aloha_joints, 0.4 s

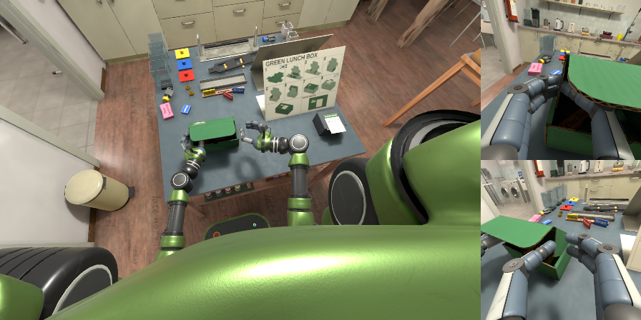R joints 18 -16 117 78 -86 21, 508 -150 178, 87 41 -25, 42 -91 -1, 14, tips 0 -16 145, 12 15 146, -12 15 146. L joints -15 -16 102 91 -23 3, 566 92 128, 99 4 -11, 4 -100 4, 0, tips 0 6 141, 12 -7 143, -12 -8 145. Torso joints 578. Base. Camera 88 -15 821, 40 -10 -91, -26 -97 0
[-0.253, -0.286, 1.788, 1.586, -0.405, 0.057, 0.00, 0.000, 0.006, 0.141, 0.012, -0.007, 0.143, -0.012, -0.008, 0.145, 0.315, -0.281, 2.035, 1.363, -1.507, 0.372, 0.11, 0.000, -0.016, 0.145, 0.012, 0.015, 0.146, -0.012, 0.015, 0.146, 0.578, 0.000, 0.000, 0.000]

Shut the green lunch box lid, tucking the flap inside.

[-0.254, -0.286, 1.788, 1.582, -0.405, 0.061, 0.00, 0.000, -0.014, 0.129, 0.012, 0.014, 0.132, -0.012, 0.008, 0.138, 0.045, 0.032, 1.925, 1.176, -1.725, 0.456, 0.55, 0.000, -0.045, 0.146, 0.012, 0.043, 0.146, -0.012, 0.043, 0.147, 0.578, 0.000, 0.000, 0.000]
